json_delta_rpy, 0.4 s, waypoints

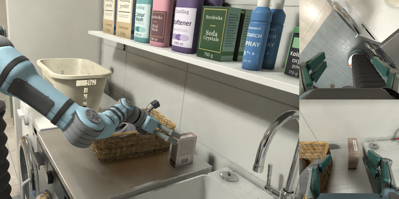R 433 -638 145, 56 -66 -50, -77 -63 -2, 96. L 552 212 209, 0 0 -100, 0 -100 0, 120. Camera -548 -740 580, 94 18 -30, 21 -97 8

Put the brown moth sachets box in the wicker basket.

{"right": {"position": {"x": 5.6, "y": -34.4, "z": -77.1}, "rotation": {"roll": -2.8, "pitch": -0.9, "yaw": 1.2}}, "left": {"position": {"x": 0.2, "y": 0.0, "z": -0.1}}}
